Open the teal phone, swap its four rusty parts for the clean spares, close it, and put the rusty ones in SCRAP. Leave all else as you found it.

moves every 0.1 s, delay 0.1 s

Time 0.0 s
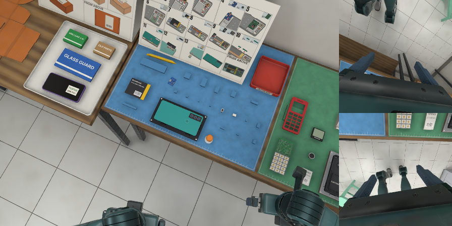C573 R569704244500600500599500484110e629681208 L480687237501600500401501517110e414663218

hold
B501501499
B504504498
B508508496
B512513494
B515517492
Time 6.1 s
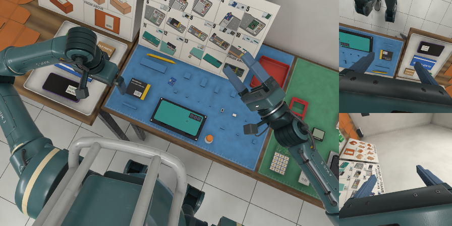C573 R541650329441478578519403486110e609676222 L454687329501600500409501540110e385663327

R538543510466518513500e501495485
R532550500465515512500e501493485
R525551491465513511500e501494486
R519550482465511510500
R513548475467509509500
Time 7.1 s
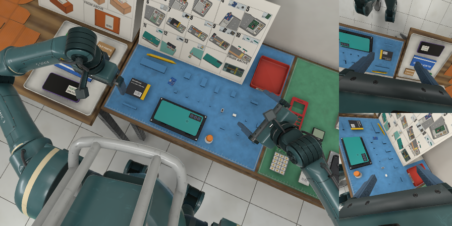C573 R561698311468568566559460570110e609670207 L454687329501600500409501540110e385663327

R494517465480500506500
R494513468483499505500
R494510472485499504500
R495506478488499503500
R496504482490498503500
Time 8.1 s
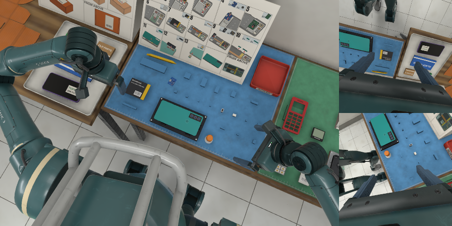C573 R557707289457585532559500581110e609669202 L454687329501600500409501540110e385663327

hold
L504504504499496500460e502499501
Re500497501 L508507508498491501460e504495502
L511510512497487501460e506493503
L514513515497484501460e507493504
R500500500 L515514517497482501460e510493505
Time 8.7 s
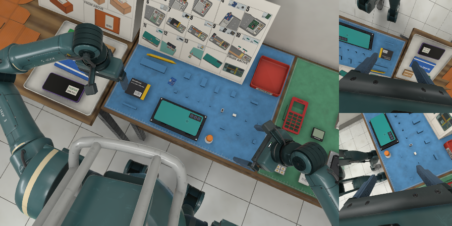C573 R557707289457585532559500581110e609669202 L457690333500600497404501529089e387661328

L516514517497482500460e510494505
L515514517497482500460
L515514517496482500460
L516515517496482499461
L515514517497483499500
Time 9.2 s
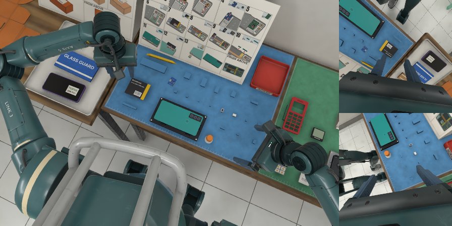C573 R557707289457585532559500581110e609669202 L465698342501599490400500494044e394660331

L515514517497482499500
L515514518497482499500
L515514518497483499500
L516515518497482498500
L515515517497482498500
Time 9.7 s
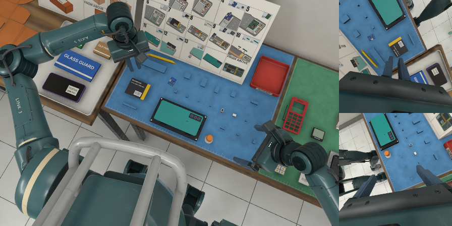C573 R557707289457585532559500581110e609669202 L473706352507599484408500461014e401663334

L515514517497483498500
L515514518497483497500
L515514518497482497500
L515514518497482497500
L515514518498482497500
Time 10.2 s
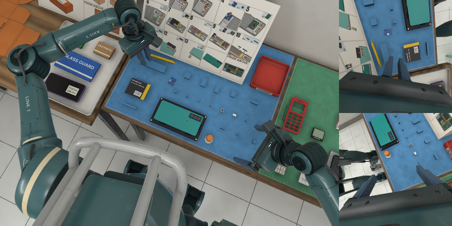C573 R557707289457585532559500581110e609669202 L481714362517597482426500432014e407668336

L514515518498482497500
L515514519498483497500
L514513518499484497500
L513513516499484497500
L509515513499487497500
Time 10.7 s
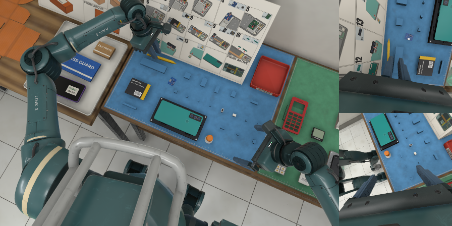C573 R557707289457585532559500581110e609669202 L489722372527595485452500412014e413672338

L507516509500492498500
L504515505500496499500
L501513501
L500507500
L500503500
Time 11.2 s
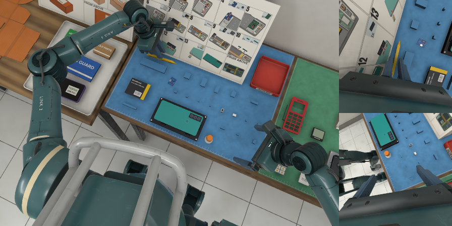C573 R557707289457585532559500581110e609669202 L493730376532594488465500406014e415676338

hold
hold
hold
L498505500
L496510500
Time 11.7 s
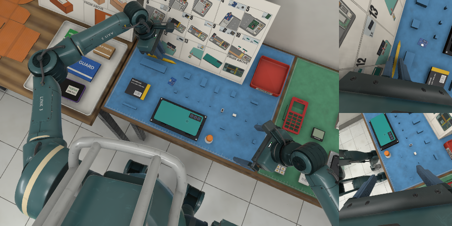C573 R557707289457585532559500581110e609669202 L493731376532594488465500406014e415676338

L496511500
L497508500
hold
hold
hold
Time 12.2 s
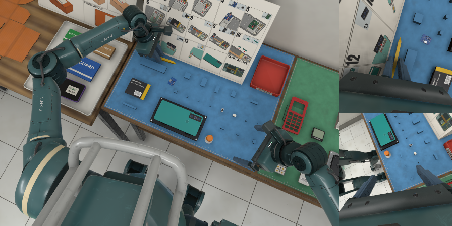C573 R557707289457585532559500581110e609669202 L491736376532594488465500406014e414678337

L500500499
L500501499
L499503499
L499503499
L500503500
L501503500
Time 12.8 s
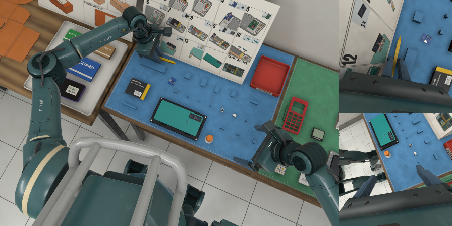C573 R557707289457585532559500581110e609669202 L491736376532594488465500406014e413679337

L500500500
hold
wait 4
L501500500500500500486
hold
hold
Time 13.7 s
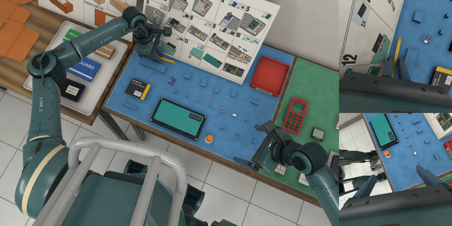C573 R557707289457585532559500581110e609669202 L491736376532594488465500406011e414679337

hold
R501500499
R505502490498498498500
R510505479497495496500 L500499500
R515508469496492493500 L500489500
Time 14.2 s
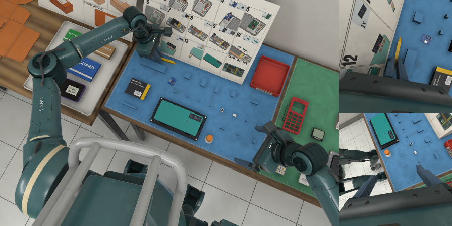C573 R558707287458586530558500581110e608668200 L491736376532594488465500406007e414679337

R518510462494490491500 L501477498500501500500
R517509464495491492500 L507476490
R515508469496492493500 L515482480500502500500
R511506479497494495500 L524492470500503501500
R507504487498496497500 L530498463500504500500
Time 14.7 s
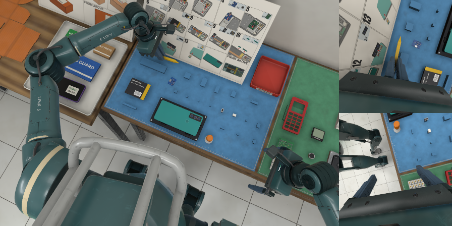C573 R566712270466592518546499589110e604667187 L493728373532594488464500407007e414675338

R503502493 L533500459500504500500
R501500497499500499500 L534500457500504500500
L534500457500504500500
L533501458500505500500
L534500457500505500500
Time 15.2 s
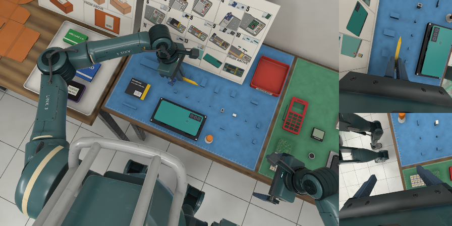C573 R569713265469594514541500591110e603666184 L512727349531594486457500410007e423675339

L533500459500504500500
L534500457500504500500
L534500458500504500500
L533500458500504500500e535496494
L534500457499504500500
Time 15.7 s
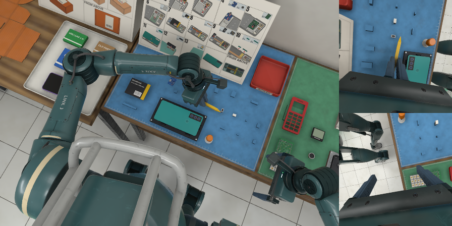C573 R569713265469594514541500591110e603666184 L532727325529594483449500414007e441676338

L534500458500504500500
L533500459500504499500
L531500461500504499500
L528501464500504500500
L522506472
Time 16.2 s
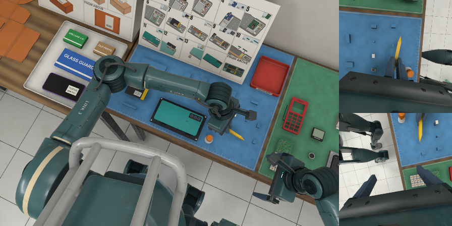C573 R569713265469594514541500591110e603667184 L549727304528594480443500418007e462675331

L515511481500502499500
L508513490
L503512497
L500508500
hold
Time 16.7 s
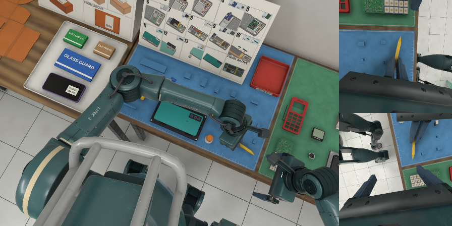C573 R569713265469594514541500591110e603667184 L558732293528594479440500420007e471677325

hold
L500500500
hold
L500502500
L500504500
L500504500
L500504500
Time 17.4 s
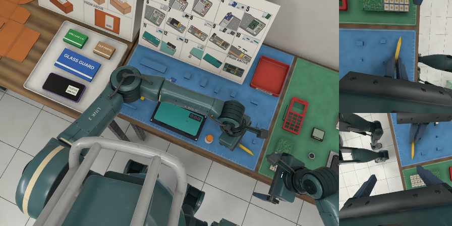C573 R569713265469594514541500591110e603667184 L558733293528594479440500420007e471678325

L500504500
L500504500
L500503500
L501503500
L500504500
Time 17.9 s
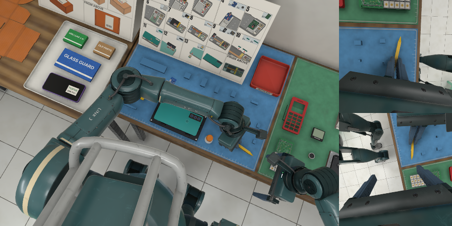C573 R569713265469594514541500591110e603667184 L558736293528594479440500420007e471679325

L500500500
hold
hold
hold
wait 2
L500500500500500500514
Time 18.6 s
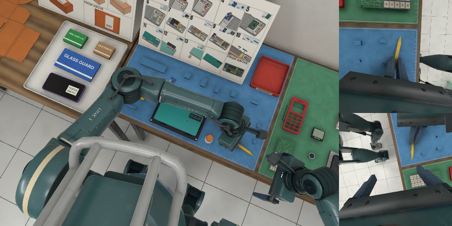C573 R569713265469594514541500591110e603667184 L558736293528594479440500420007e471680325

L500500500500500500510
hold
hold
hold
L500495500
L500487500
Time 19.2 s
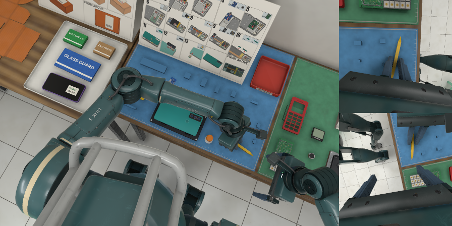C573 R569713265469594514541500591110e603667184 L558736293528594479440500420017e471680325

L500485500
L500488500
L499494500
L500498500
hold
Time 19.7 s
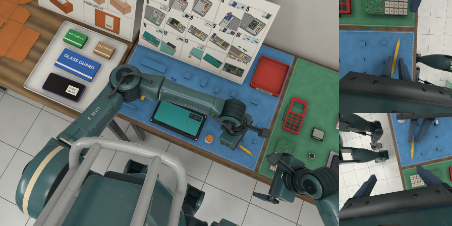C573 R569713265469594514541500591110e603667184 L558730293528594479440500420017e471677326

hold
R500500500500500500460 L499489500500500500540
R500500500500500500460 L497480501500500500540
R500500500500500500460 L490480505500499498540
R499500501500500500460 L481488510499498495540
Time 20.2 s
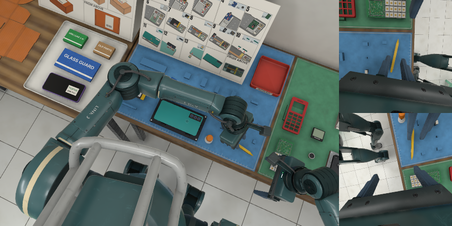C573 R569713265469594514541500591096e603667184 L557725293528594479440500420028e470674326

R491501508501500502460 L471493515498498492540
R482502516502500503468 L463498519498497491540
R473504525502500505500 L460500521498496490535
R467505531503500506500 L459500521498496490500
R464505533503500507500 L458500521498497490500
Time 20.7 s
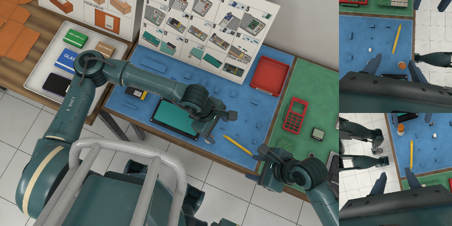C573 R560714273464592516541500591046e606668192 L538721303545587479446508416078e446676337

R462505534503500507500 L458500521498496490500
R463505534504500507500 L459500520498496490500
R463505533504500507500e501508544 L459500521498496490500
R467504530503500506500 L462499519498496491500
R472505526503500505500 L467500517498497492500
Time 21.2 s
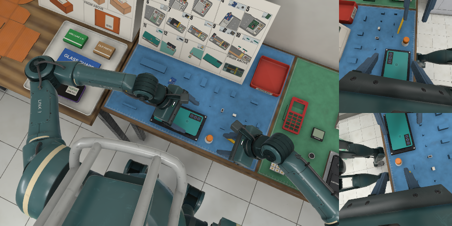C573 R539717292452585521541500591046e610674217 L515721314562576481455515412090e410682336

R480511518503500504500 L474503513498497494500
R489515510502501503500 L483507509499498496500
R495515505 L492509505
R499512501500500500500 L497510502e496500498
R501507500 L500507500
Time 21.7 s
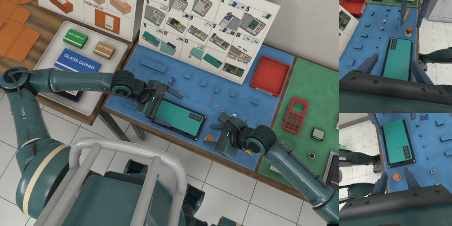C573 R531723299448582524542500591046e608679228 L505723319569570482459517410090e392684329

L500503500
hold
R500500500 L500500500
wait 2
R500508499 L500505499
R500516498 L500510498
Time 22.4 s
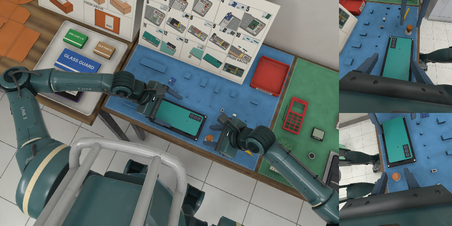C573 R531725299448582524541500591046e608680228 L505725319569570482459517410090e392684329

R500516498 L500511497
R500512498 L499508498
L499505499
hold
R500500500
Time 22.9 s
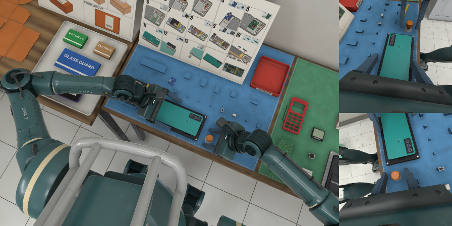C573 R531731298448582524541500591046e608682227 L504730318569570482459517410090e392686328

hold
hold
R500500500500500500460
R500500500500500500460
R500500500500500500460
hold
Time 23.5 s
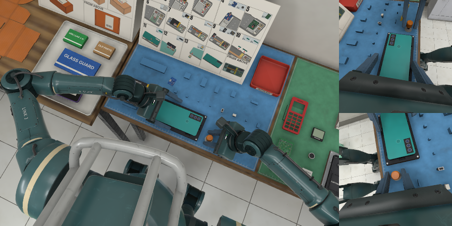C573 R531731298448582524541500591026e608682227 L504730318569570482459517410090e392686328

hold
hold
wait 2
R500494500
R500482500
R496474503
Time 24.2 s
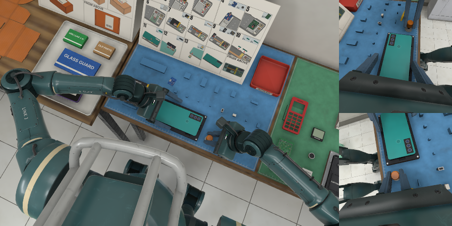C573 R531730298448582524541500591020e608682227 L504730318569570482459517410090e392686328

R488472508
R477478515
R467490521e489498542
R462498524e484501547
R462500524501500501500e481503544
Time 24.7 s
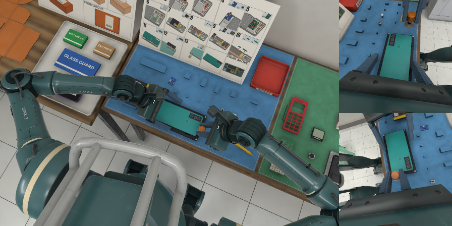C573 R522719304448582523541500591020e605679240 L504730318569570482459517410090e392686328

R467501520
R474502516
R483506510
R493509504
R498508501
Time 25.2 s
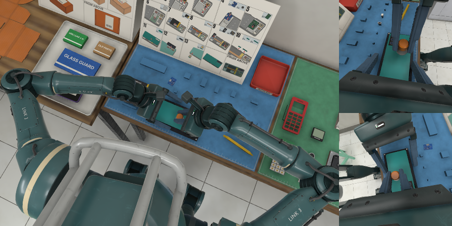C573 R506720314448582524541500591020e596681257 L504730318569570482459517410090e392686328

R500505500
hold
hold
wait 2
R500503500 L501500502
R500506499 L502500504
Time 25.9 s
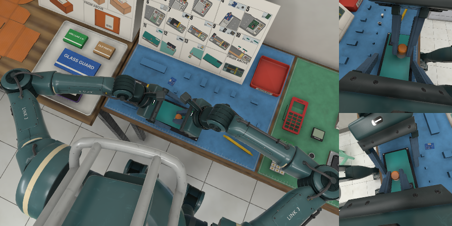C573 R505723314448582524541500591020e596682257 L504730318569570482459517410090e392686328

R500508499 L503500505
R500508500 L503500506
R501507500 L503501508
R500506500 L504502509501499499500
R500504500 L504503509
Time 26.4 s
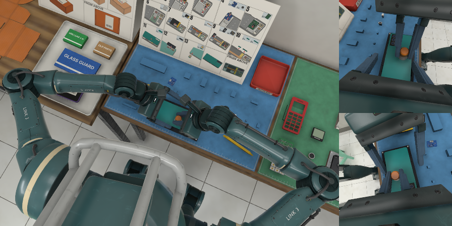C573 R505726313448582524541500591020e596684257 L505730319568570480458515410092e393686329

L503503509
R500502500
R500501500 L503503509
R500500501
R500499501
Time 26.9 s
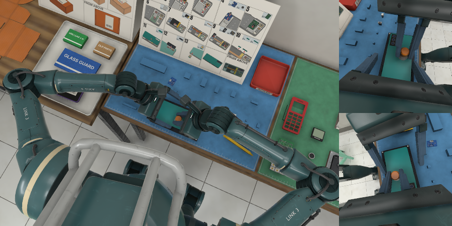C573 R505726313447582524541499591020e596684257 L505730319568570479458514410092e393687329

R500498501
hold
R500497501
R501496501
R501496500
hold
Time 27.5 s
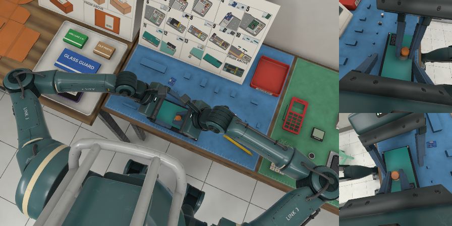C573 R505725313448582524541500591020e596684257 L505730319568570479458514410092e393687329

R501500501
R501499501
R500499501
R500499501
hold
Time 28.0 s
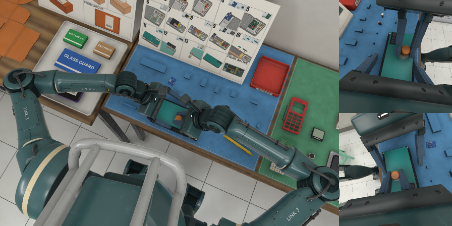C573 R505724313448582524541500591020e596683257 L505730319568570479458514410092e393687329

R501500501
hold
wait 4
R501501502
hold
hold
